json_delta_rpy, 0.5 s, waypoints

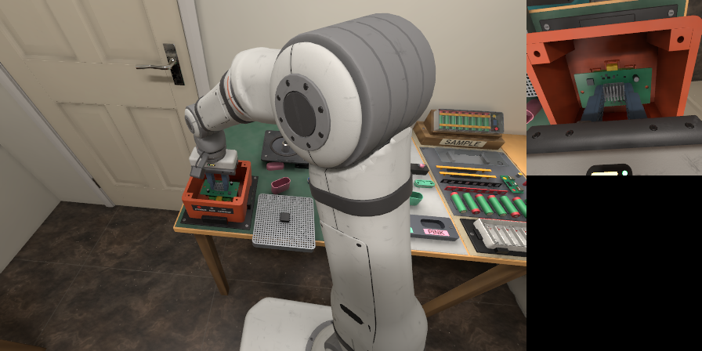R 409 343 62, 0 0 -100, -2 100 0, 27. Base. Head 8 48. Camera 2 161 579, 66 9 -74, 14 -99 0

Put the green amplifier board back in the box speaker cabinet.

{"arm": {"position": {"x": -0.2, "y": -2.0, "z": -1.8}, "rotation": {"roll": -0.2, "pitch": 0.0, "yaw": 0.0}, "grip": 0.17}}
